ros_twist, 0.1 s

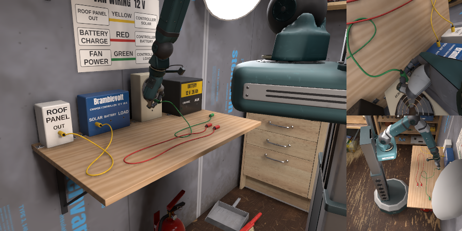R 546 -229 100, 19 -70 -69, 35 70 -62, 2, tips 18 34 106, 19 58 108, 7 45 62. Base. Camera 32 614 322, 44 -85 -27, -89 -46 1

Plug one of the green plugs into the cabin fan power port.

twist: {linear: {x: 0.098, y: -0.018, z: -0.018}, angular: {x: 0.03, y: 0.11, z: 0.25}}
gripper: {position: 0.000}
thumb: {thumb_x: 0.000, thumb_y: 0.020, thumb_z: -0.010}
index: {index_x: 0.003, index_y: -0.010, index_z: -0.011}
middle: {middle_x: 0.000, middle_y: 0.000, middle_z: 0.000}
cmd_vel: {linear: {x: 0.000, y: 0.000}, angular: {z: 0.00}}
